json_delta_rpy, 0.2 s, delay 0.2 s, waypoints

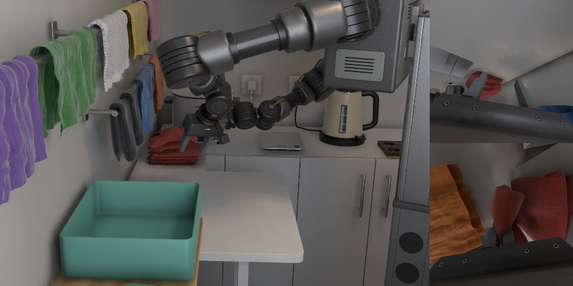R 652 -63 104, 89 39 -25, -23 -10 -97, 7. L 505 157 126, 50 -28 -82, 62 77 12, 60. Base. Camera -232 1596 645, 40 -87 -30, -91 -42 1

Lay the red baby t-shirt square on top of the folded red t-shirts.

{"right": {"position": {"x": -3.6, "y": -1.7, "z": -8.0}, "rotation": {"roll": -0.2, "pitch": 0.6, "yaw": 0.0}, "grip": 0.06}, "left": {"position": {"x": -0.3, "y": -1.0, "z": 0.6}}, "base": {"forward": 0.2, "left": 0.0, "turn_left": 0.0}}
